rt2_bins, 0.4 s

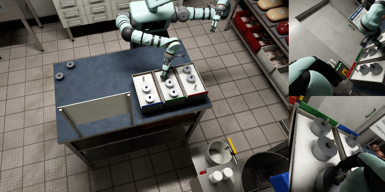R 631 -23 941, 1 1 -100, 74 -67 0, 61, tips 13 2 104, 18 76 105, 4 76 105. L 471 312 1117, 38 -22 -90, -78 45 -44, 24, tips 12 -21 105, 18 -57 105, 4 -57 105. Base. Camera 1411 -333 2075, -49 10 -87, 20 98 0

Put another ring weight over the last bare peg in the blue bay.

0 128 128 145 128 128 128 63 128 128 128 128 128 128 128 129 128 128 128 128 128 128 128 180 128 128 128 128 128 128 128 128 128 128 128 128
